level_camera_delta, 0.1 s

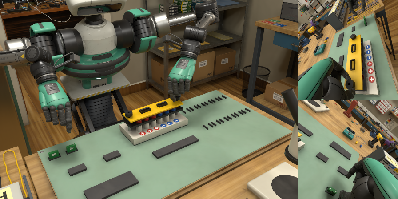R -261 485 725, 4 100 -7, 51 -8 -86, 19, tips 15 23 125, 15 71 125, 6 44 74, -10 40 66, -22 39 59. L 82 487 894, 1 100 1, 52 -1 85, 9, tips 15 -30 124, 15 -63 125, 7 -45 63, -10 -42 56, -22 -42 51. Base. Camera 1475, -1 49 87, 100 3 0

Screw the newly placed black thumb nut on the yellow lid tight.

R500500500500500500499t500500500i500500500m500500500r500500500l500500500 L498499500500551501491t502487496i502515495m500500500r500500499l500500500 B500500500
